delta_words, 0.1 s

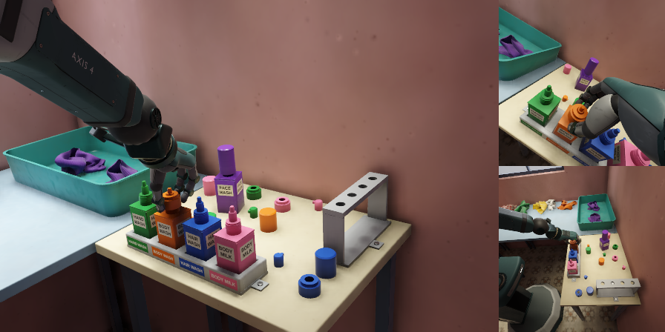R -171 352 782, -23 96 18, 58 -1 81, 36, tips 15 20 124, 24 72 126, 6 71 125. Base. Camera 1269, -3 35 93, 100 7 0

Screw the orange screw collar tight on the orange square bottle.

R left 2 up 1 away 1 tipnear 7 ccw 23 tipright 15 open 3t500499500i500503500m500502500 B500500500
